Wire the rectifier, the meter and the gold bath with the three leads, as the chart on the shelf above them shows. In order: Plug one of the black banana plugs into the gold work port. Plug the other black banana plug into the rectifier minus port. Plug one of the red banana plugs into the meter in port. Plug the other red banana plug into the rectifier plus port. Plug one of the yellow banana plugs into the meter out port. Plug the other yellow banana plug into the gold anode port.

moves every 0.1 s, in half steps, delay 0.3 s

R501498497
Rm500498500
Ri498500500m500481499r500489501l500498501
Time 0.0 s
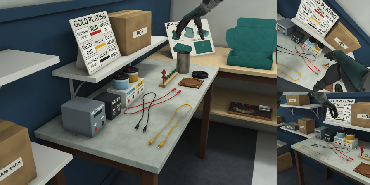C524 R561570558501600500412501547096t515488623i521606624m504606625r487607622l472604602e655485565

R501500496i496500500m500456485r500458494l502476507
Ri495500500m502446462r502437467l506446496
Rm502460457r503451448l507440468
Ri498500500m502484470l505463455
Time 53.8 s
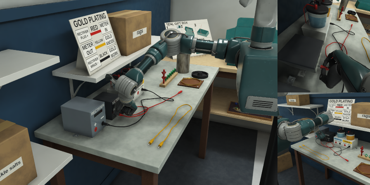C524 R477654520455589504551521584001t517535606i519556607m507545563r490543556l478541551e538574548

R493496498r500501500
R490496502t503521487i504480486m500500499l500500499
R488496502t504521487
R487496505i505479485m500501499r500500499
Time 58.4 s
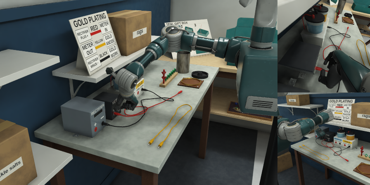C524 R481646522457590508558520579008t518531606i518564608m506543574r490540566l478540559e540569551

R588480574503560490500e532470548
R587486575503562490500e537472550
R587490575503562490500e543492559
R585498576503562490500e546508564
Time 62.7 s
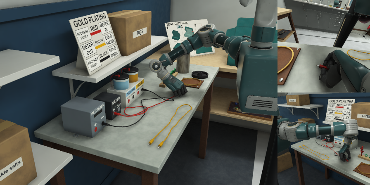C524 R559660594530590532573500431000t518535605i519557607m506543571r490540563l479539557e593578600

Rm500500497r500500497l500500498
Rt500503499m500500497r500500497l500500498
Ri500497499m500500497r500501498l500500498
R499486496500496500500
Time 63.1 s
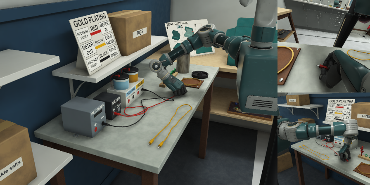C524 R559660594530590532573500431000t518535605i519557607m506543568r491540560l479540554e593578600

R493462492501490502500m500501498r499501499l500501499
R477448478501476502500
R457450462499458503500
R442460451499444503500t501505498i501496498r500502499l500501499
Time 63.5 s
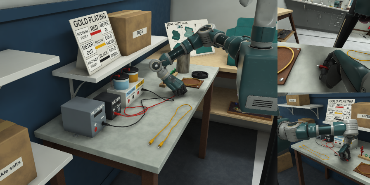C524 R559658594530590533574500433000t518535606i519557607m506544565r491541558l479540553e593577600

R437466448499438504500t501504499e437474472
R439468448499436504500e440468469
R439468448499436504500e444476469
R439468448499438504500t500504498e448478468
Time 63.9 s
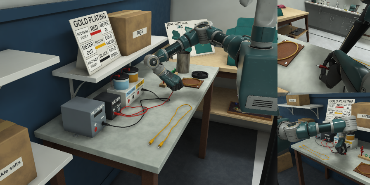C524 R547648585513591540593502465000t518535606i519557607m506544564r490542557l478542551e584571596

R437470448499438504500
R435470443499438504500
R431472431499438504500
R428480418499442504500
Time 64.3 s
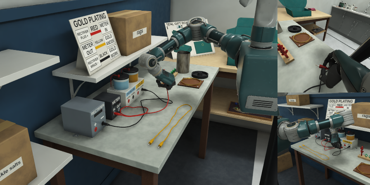C524 R533642575492591540599505509000t517535606i519557607m506544564r490543557l478542551e573566589

R428488407499450504500
R433496397499458503500e431478427
R438504393501468502500e428474413
R442508391501476502500e431490410
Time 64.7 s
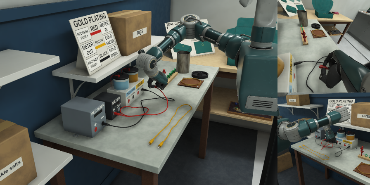C524 R517638559474591533587507548000t517535606i519557607m506544564r490543557l478542551e561562580

R446510390499480503500
R446512390498480501500
R447512389499480503500
R445514388499482503500t501505498i500495498
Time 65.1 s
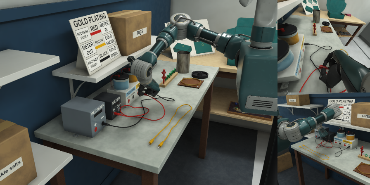C524 R506639540468591528577508563000t517535606i519557607m506544564r490543557l478542551e550559566

R445514388499482503500t501506497m500501499
R445512388501480502500t501507497i501494497e465542404
R446510390499480503500t501508496i501493496e471568415
R446514390499480503500t502509496i502492496r500501499e478590414
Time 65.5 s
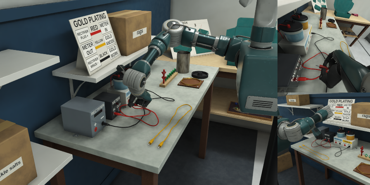C524 R494642517464591523568509572000t517535606i519557607m506545564r490543557l478542551e539564547

R444514392499482503500
R443520406499482504500i502491495
R441532430499482504500
R450540463501486502500e511584443
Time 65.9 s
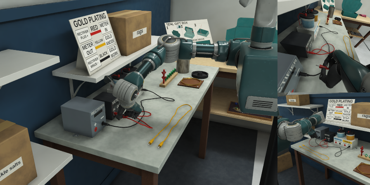C524 R482645494461591517558509581000t518536606i519557608m506545563r490543556l478542551e533576528

R464536489501490502500e508582469
R479528507e510550492
R488510509t501508496i500493496
Rt501507497
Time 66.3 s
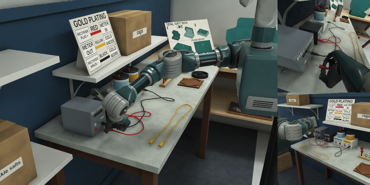C524 R471651480459591512549510587000t518536606i520556608m506545563r490543556l478542551e533587509

R501502502t501504498i500496498
hold
R502500499
Rr500499500
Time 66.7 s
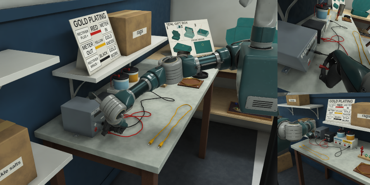C524 R468654482458590512547510588000t518536606i519556608m506545563r490543556l478542551e534594508

hold
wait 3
R503498503
hold
hold
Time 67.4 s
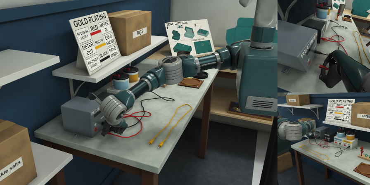C524 R468654481458590512547510588000t518536606i519557608m506545563r490543556l478542551e534594508

hold
R495500504499496496500
R486500509496494495500
R481500511496496495500
R481500511
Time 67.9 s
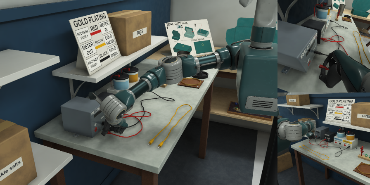C524 R468654482458590512547510588000t518536606i519557608m506545563r490543556l478542551e534594508

R484498508
R488498507
R491498505
R495500504
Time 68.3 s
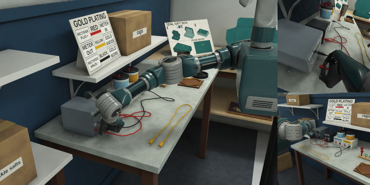C524 R464654484461592509545511589000t518536606i519557608m506545563r490543556l478542551e535593506

R497500503
hold
Rt500504498m500499501
Rt500505498i501494497
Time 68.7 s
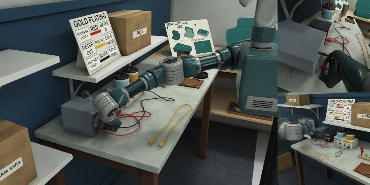C524 R462654485461592509545511589000t518536606i519557608m506545563r490543556l478542551e535593504

Rt500506497m501500500
Rt501507497i502493496r499501500
Rt501508496i502492495
Rt501509496i501491495m500500499
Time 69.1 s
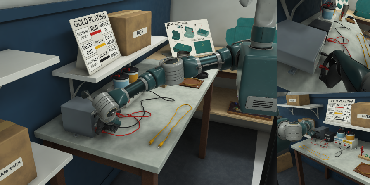C524 R462654485461591509545511589000t518536606i519557608m506545564r490543556l478542551e535593504

Ri501491495
Rt501508496i501492495
R503498501t502511494i502489493m500500501
R501496502t502514492i503486491
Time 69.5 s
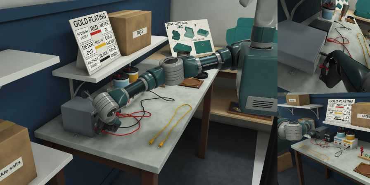C524 R462654485461591509545511589000t517536606i519556608m507545563r490543556l478542551e535593504

R498496501t502513493i503487492
R494496502t502515491i503486490e504510488
R493496505t503517490i504484489m500500499e507516491
R493496505t503519489i504482487e505516492
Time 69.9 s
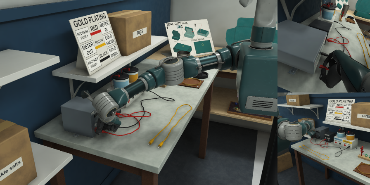C524 R461654485461592509545511589000t517536606i519556608m507545563r490543556l478542551e535593503

R496496506t504520487i505480485e504510492
R496498506501498502500e501508497
hold
R496496506
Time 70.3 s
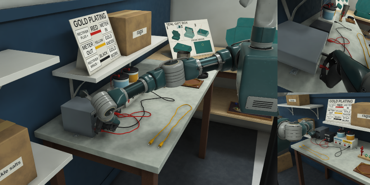C524 R460653485461592509545511589000t517537606i518557608m507545563r489543556l478542551e535595502

hold
hold
hold
hold
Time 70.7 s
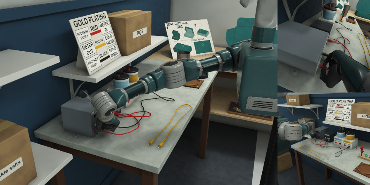C524 R460654485461592508544511589000t517537606i518557608m507545562r489543556l478542551e536596502

R496498506
hold
R495496508
R493494509
hold
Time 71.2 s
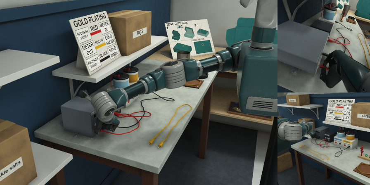C524 R460654485461592508544511589000t517537606i518557608m507545562r490543556l478542551e536596502

R495496508
hold
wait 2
R495496508499500503500
hold
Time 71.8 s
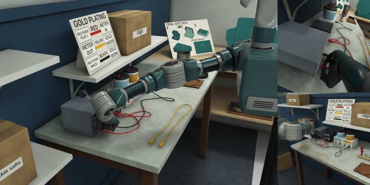C524 R460653485461592508544511589000t516537606i518557608m507545562r489543556l478542551e536596502

R493494511
R491494512
R490496514
hold
hold
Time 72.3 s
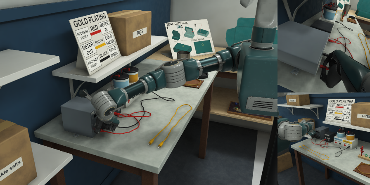C524 R460653485460591508544512589000t516537606i518557608m507545562r489543556l478542551e536596503

hold
hold
R503498508
R506498506
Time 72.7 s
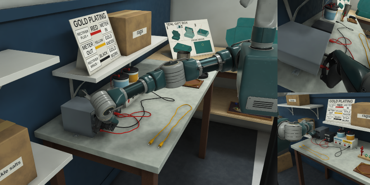C524 R459653486460591508544512589000t515537606i518557609m507545562r489543556l478542551e536596503

R508498504
R510496503
hold
hold
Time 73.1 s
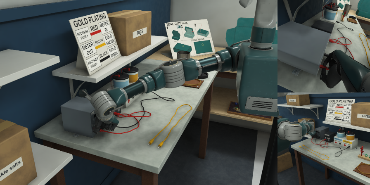C524 R459654486460591508544512589000t516536606i518556608m507545562r489543556l478542551e535596504

hold
R504498501500500500500
hold
hold
hold
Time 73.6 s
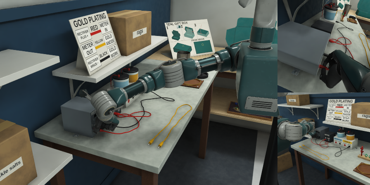C524 R459654486460591508544512589000t517536606i519556609m507545562r489543556l478542551e535596505

R503498501
Rt505520488i505481483
hold
hold
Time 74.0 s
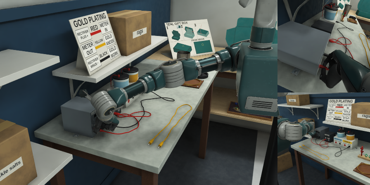C524 R459654486460591508543511589000t517536606i518556609m507545562r489543556l478542551e535596504

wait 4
Rt504517491i504484487
Rt501507497i501493496
Rt500499500i500501500
hold
Rt500498500i500502500
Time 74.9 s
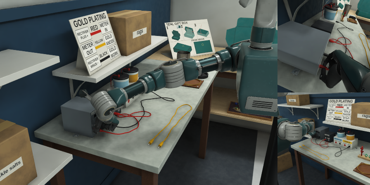C524 R459654486460591508543512589000t517536606i519556608m507545562r489543556l478542551e535596503

Rt501498500i500502500
Rt500495500i499506500m500500501r500499501l500500501
Rt500495500i499505499m500499505r500498503l501498503
Rt500498500m499499506r501497504l501497503
Rt500501500m499500506r500499506l500499504
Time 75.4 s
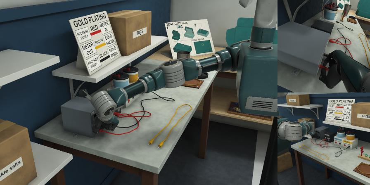C524 R459653486460591508544512589003t517534606i518558609m507545562r489543556l478542551e535596504

Rm500500506r500499505l500500503
R506492500m500500505r500500504l500500502
R513482500m500499503l501500502
R518468498500502500500m500500502r500500502
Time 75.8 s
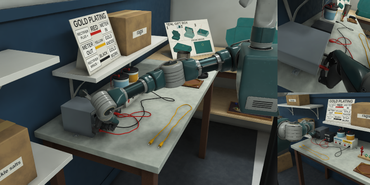C524 R459654486460591508544512589009t517530606i518563608m506544569r490540561l478539555e535596504

R523460494500500500500l500500502
R531466491501490502500
R540476492503478501500e493484564
R556480495503464501500l501500501e497484586
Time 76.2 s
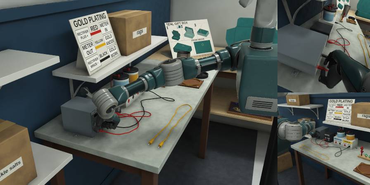C524 R461649485460591508544512589007t517531606i518563608m506543574r490540565l479539558e534594508

R571478491503454501500e502486593
R579480491503446503500e504484588
R581484490505444502500e507472578
R581488488505444502500e508456565
